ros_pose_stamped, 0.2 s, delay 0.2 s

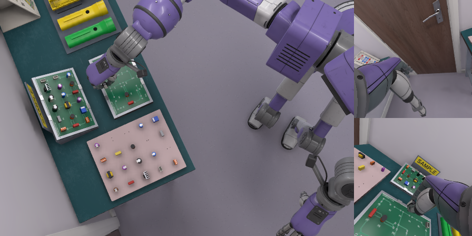R 444 -622 856, 4 -2 -100, 83 -56 5, 4, tips 15 33 125, 15 60 126, 7 44 64, -10 42 58. L 501 19 1020, 0 0 -100, -100 0 0, 96, tips 15 12 123, 21 -106 124, 4 -106 125, -13 -107 122. Base. Camera 638 -261 2048, -18 -9 -98, -53 85 2
right_pose: {position: {x: 0.4437, y: -0.6216, z: 0.8560}, orientation: {x: 0.883, y: 0.469, z: 0.013, w: 0.020}}
right_gripper: {position: 0.0036}
right_thumb: {thumb_x: 0.0147, thumb_y: 0.0333, thumb_z: 0.1248}
right_index: {index_x: 0.0155, index_y: 0.0595, index_z: 0.1262}
right_middle: {middle_x: 0.0067, middle_y: 0.0443, middle_z: 0.0641}
right_ring: {ring_x: -0.0100, ring_y: 0.0417, ring_z: 0.0575}
left_pose: {position: {x: 0.5015, y: 0.0195, z: 1.0198}, orientation: {x: 0.707, y: -0.707, z: 0.000, w: 0.001}}
left_gripper: {position: 0.0960}
left_thumb: {thumb_x: 0.0151, thumb_y: 0.0120, thumb_z: 0.1231}
left_index: {index_x: 0.0211, index_y: -0.1057, index_z: 0.1242}
left_middle: {middle_x: 0.0040, middle_y: -0.1063, middle_z: 0.1253}
left_ring: {ring_x: -0.0125, ring_y: -0.1068, ring_z: 0.1216}
base: {forward: 0.0000, left: 0.0000, turn_left: 0.000}

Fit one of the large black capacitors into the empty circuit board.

right_pose: {position: {x: 0.4192, y: -0.6420, z: 0.8360}, orientation: {x: 0.885, y: 0.465, z: 0.009, w: 0.021}}
right_gripper: {position: 0.0000}
right_thumb: {thumb_x: 0.0160, thumb_y: 0.0426, thumb_z: 0.1217}
right_index: {index_x: 0.0166, index_y: 0.0506, index_z: 0.1236}
right_middle: {middle_x: 0.0067, middle_y: 0.0442, middle_z: 0.0639}
right_ring: {ring_x: -0.0100, ring_y: 0.0415, ring_z: 0.0579}
left_pose: {position: {x: 0.5018, y: 0.0197, z: 1.0197}, orientation: {x: 0.707, y: -0.707, z: 0.000, w: 0.000}}
base: {forward: 0.0002, left: 0.0000, turn_left: 0.000}
